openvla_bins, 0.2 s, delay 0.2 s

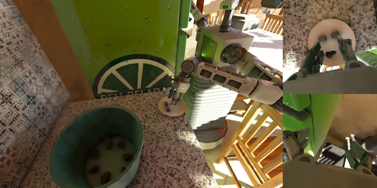R 241 -905 1365, -69 67 27, -31 -61 73, 112. L 196 33 777, -20 76 62, -6 -64 77, 51. Camera 613, -10 -76 -64

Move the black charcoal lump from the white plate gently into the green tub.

126 117 118 128 128 128 255 126 117 118 128 128 128 103
